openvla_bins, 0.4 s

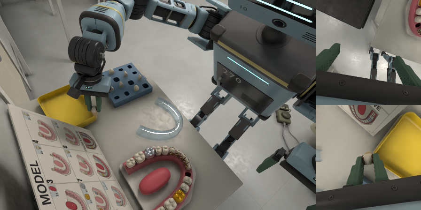R -215 8 644, -14 71 69, -99 -11 -8, 20. L 289 188 431, -12 60 79, -67 -63 38, 110. Base. Camera 644, 12 -60 -79

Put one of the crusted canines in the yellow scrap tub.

83 124 163 125 125 125 1 128 128 128 128 128 128 255 128 128 128
